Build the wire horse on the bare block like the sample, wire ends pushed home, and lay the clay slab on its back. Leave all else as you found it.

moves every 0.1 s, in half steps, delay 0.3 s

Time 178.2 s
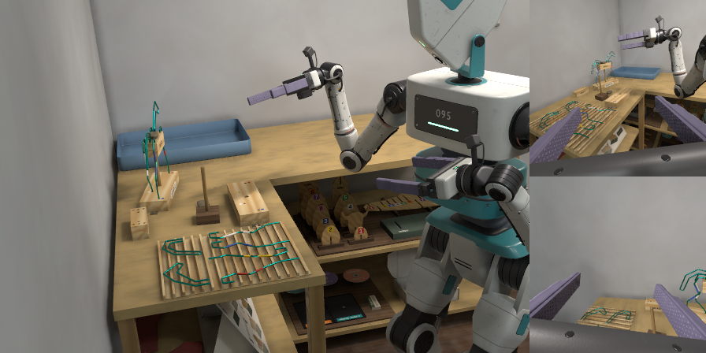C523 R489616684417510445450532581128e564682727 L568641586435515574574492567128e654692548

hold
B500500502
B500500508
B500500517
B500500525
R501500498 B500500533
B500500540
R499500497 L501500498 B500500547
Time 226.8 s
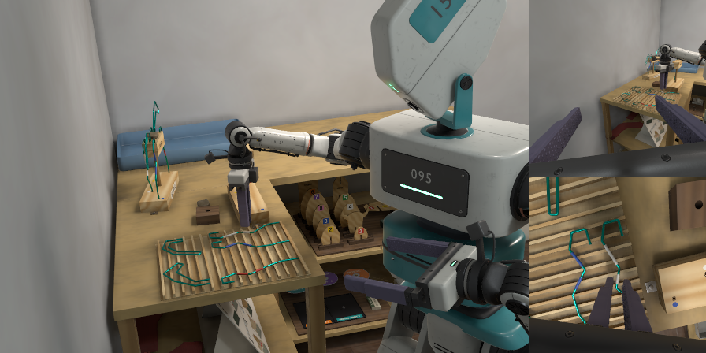C523 R474697645500600500520500598017e544651660 L535641485426515566566492575128e625692457

R500528500
R500526500
R500522500
R500518500
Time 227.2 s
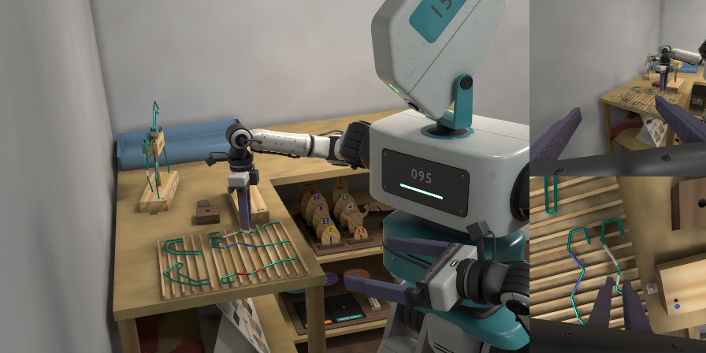C523 R474700645500600500520500598017e545651659 L535641485426515566566492575128e625692457

R500510500
hold
hold
R500504500500500500483
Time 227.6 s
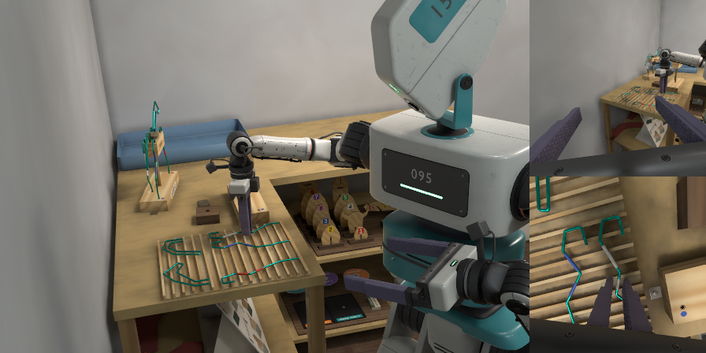C523 R474704645500600500520500598017e546653659 L535641485426515566566492575128e625692457

hold
hold
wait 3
R499494502
R497476501501500503500
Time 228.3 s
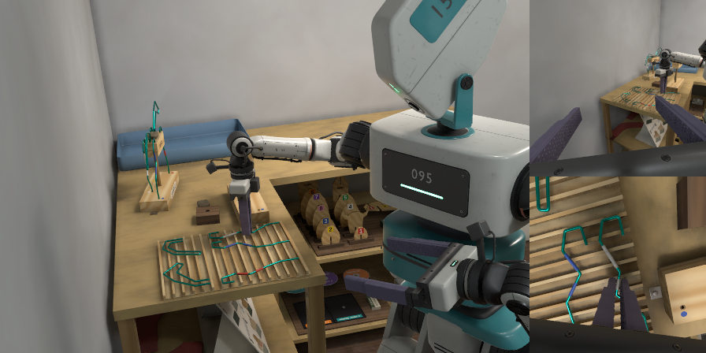C523 R474704645500600500520500598004e546653659 L535641485426515566566492575128e625692457

R492452499503500509500
R486438498507502519500
R480438498510502528500
R477448501510502533500
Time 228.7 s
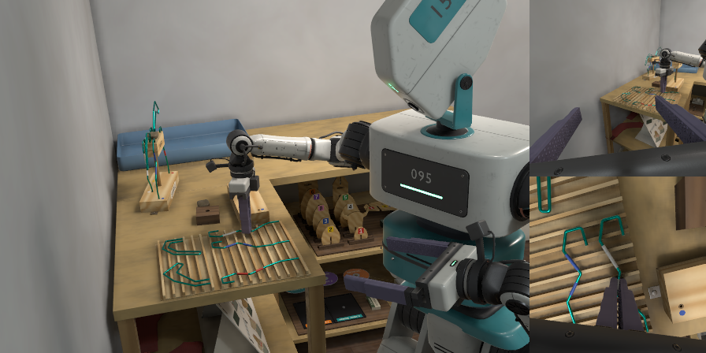C523 R473702645499600500520500598003e546652659 L535641485426515566566492575128e625692457

R477460501512504533500
R477468501512504535500
R478472503512502535500
R482474505510500535500e541548471
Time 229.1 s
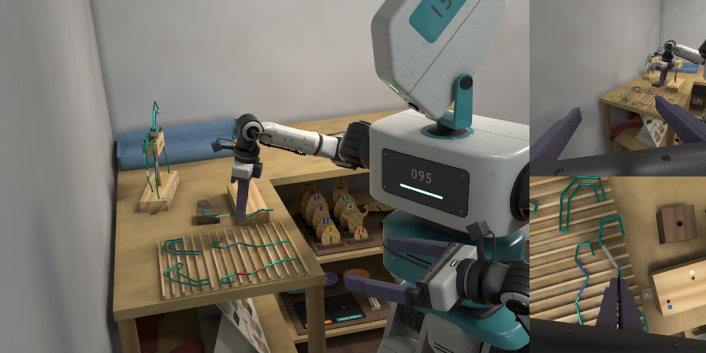C523 R469689645480598507522498598003e550653659 L535641485426515566566492575128e625692457

R484476505509498537500e543562459
R487480508509500537500e554554456
R492480512507500536500
R496478513505498535500
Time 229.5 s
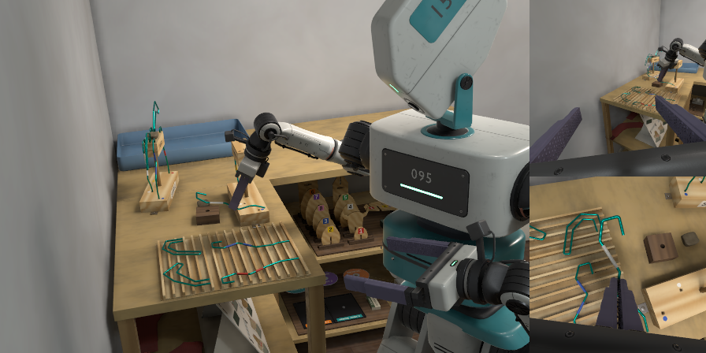C523 R465683645455588516525495597003e558660655 L535641485426515566566492575128e625692457

R499478516505496537500
R502478520502494539500
R507480523499492537500
R512482527497492535500
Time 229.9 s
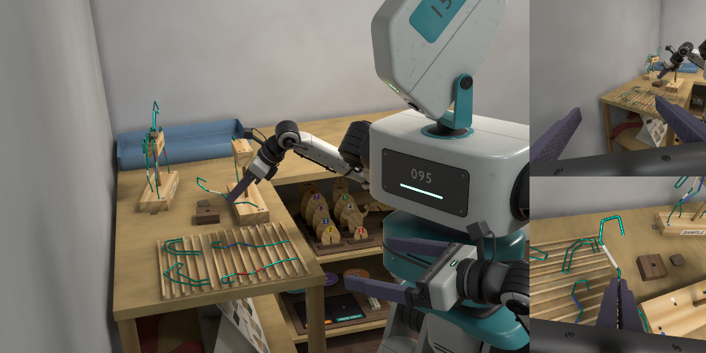C523 R463678648433571520525497597003e571670645 L535641485426515566566492575128e625692457

R517482531495492534500
R521482534491490535500
R524486537487488534500
R526490542486486531500
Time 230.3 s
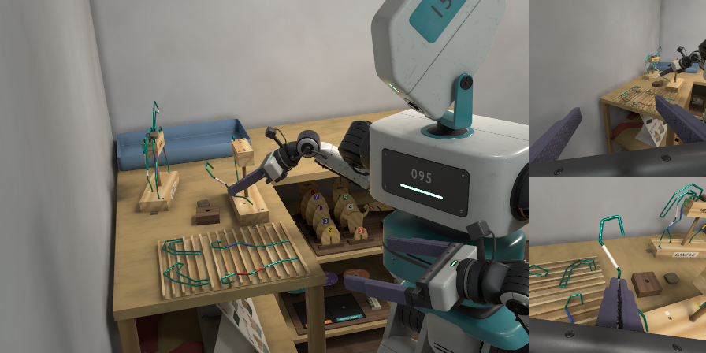C523 R464674653415550516520503598003e586677629 L535641485426515566566492575128e625692457

R525492541485486529500
R519494538484486524500
R511496531485486520500
R507498525487488515500
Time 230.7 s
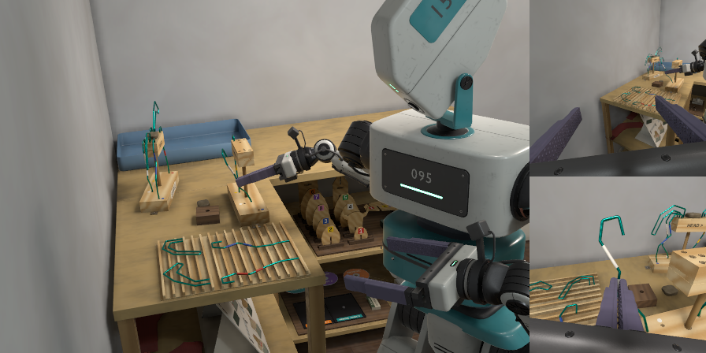C523 R470671661404529504509516598003e594677620 L535641485426515566566492575128e625692457

R504500520488490511500
R503502518491492510500
R501502515491494508500e487500515
R500502515492496506500
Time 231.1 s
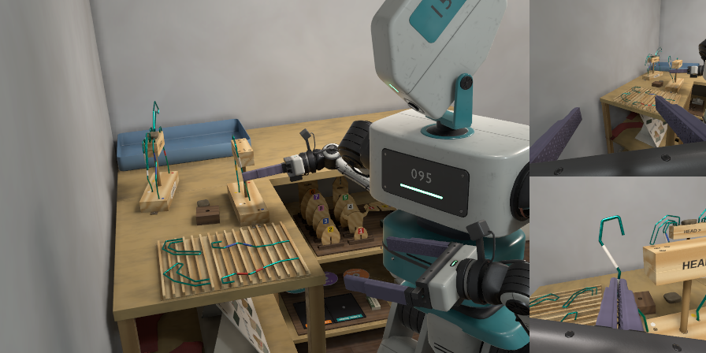C523 R473670668401513492496528596003e588681620 L535641485426515566566492575128e625692457

R498502512494494506500
R496504511494494506500
R496504511492494504500
R496502511492496504500
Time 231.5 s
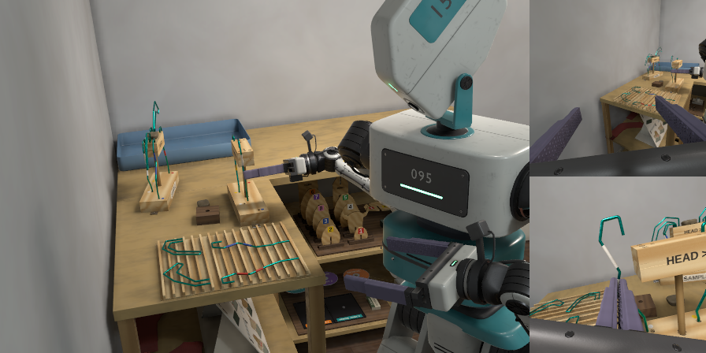C523 R473670672401506486489534593003e585681623 L535641485426515566566492575128e625692457

R495502509495496503500
hold
R499500502500500500500
hold
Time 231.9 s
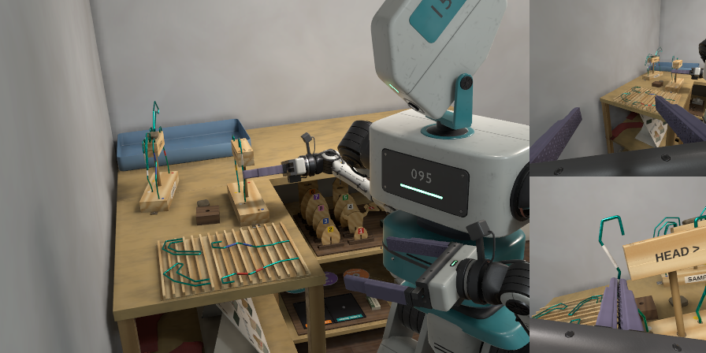C523 R473671675402501482483538591003e581682626 L535641485426515566566492575128e625692457

hold
R501502504
R500504506
R500504506
R499506502
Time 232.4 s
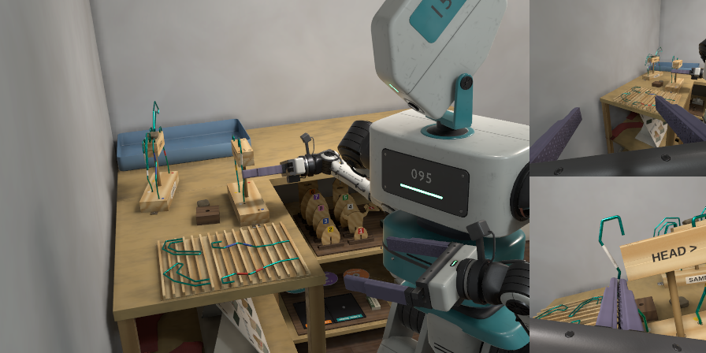C523 R472671675402500481482539590003e580682627 L535641485426515566566492575128e625692457

R500508500
R500510500
R500510500
R500512500
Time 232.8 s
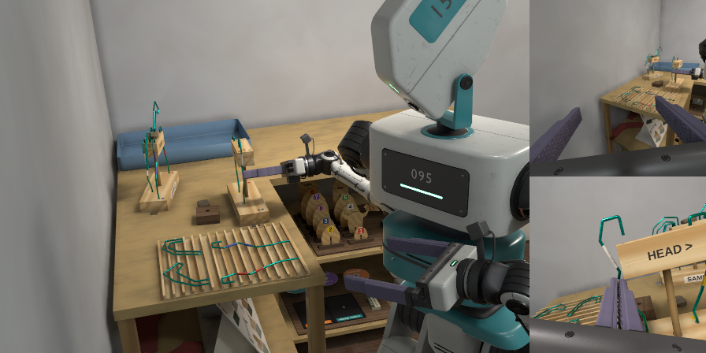C523 R472672676402500481482539590003e579682627 L535641485426515566566492575128e625692457

R500516500
R499522502
R499528502
R499534504
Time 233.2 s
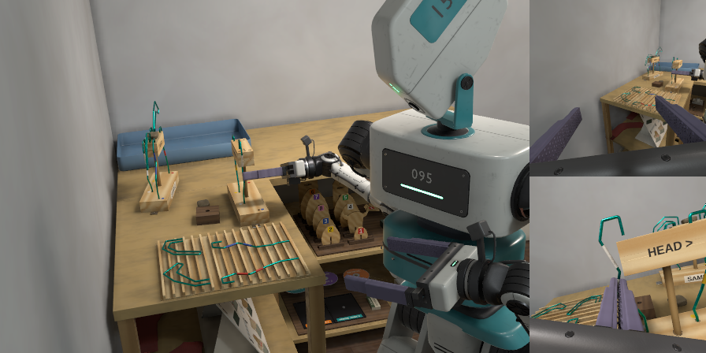C523 R472673676402499481482538591003e579683627 L535641485426515566566492575128e625692457

R498540506496502492500
R500532506
R499528508
hold
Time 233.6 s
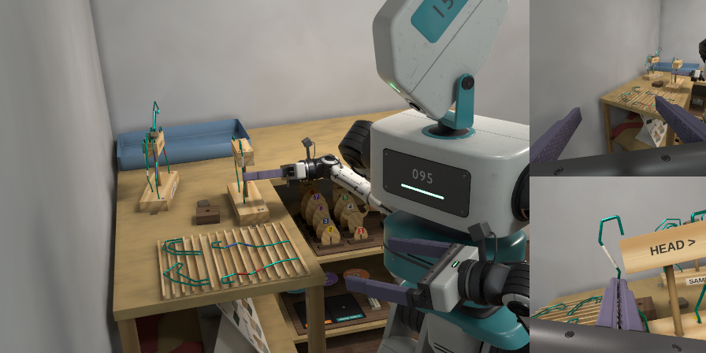C523 R472675675402498480481537591003e578683626 L535641484426515566566492575128e625692457

R501526511
hold
R501524511
R501516509497504491500
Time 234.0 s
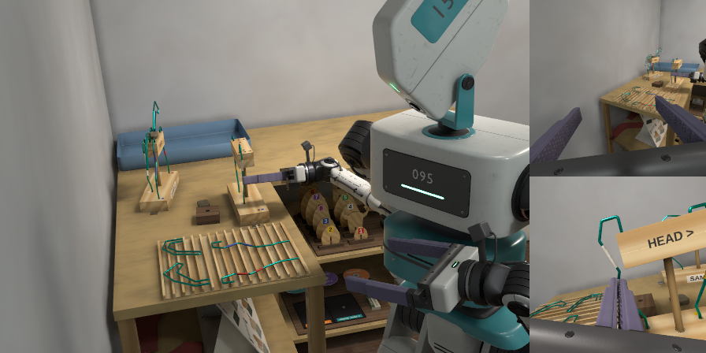C523 R472676675402497479480536591003e577684626 L535641484426515566566492575128e625692457

R499506508
R499494508
R500486506
R499476502501502498500
R500474500
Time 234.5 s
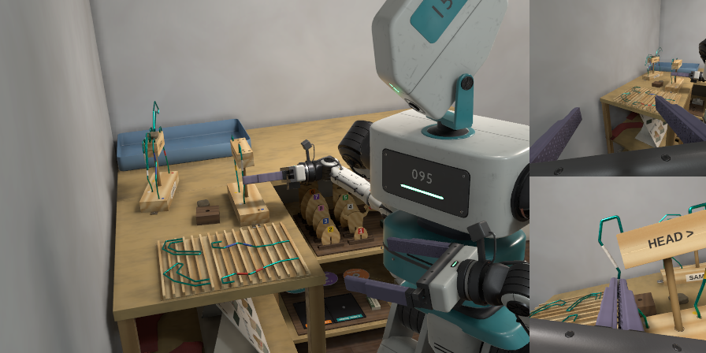C523 R472676675402499480481537591003e578683626 L535641485426515566566492575128e625692457

R500484500
hold
hold
hold
